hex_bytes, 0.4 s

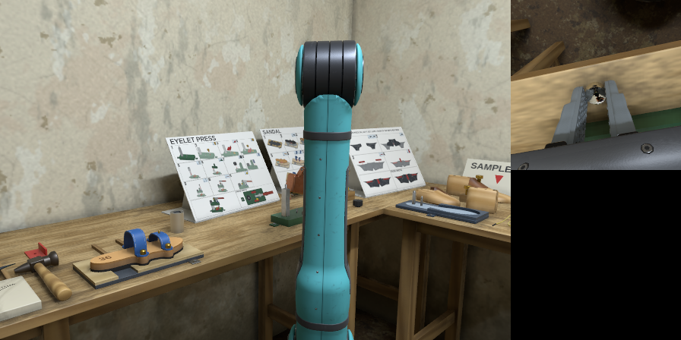R 220 372 1277, 0 100 0, -74 0 -68, 21. Camera 386, 0 17 99, 100 0 0

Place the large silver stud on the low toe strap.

8047FB6BA800800800FFF
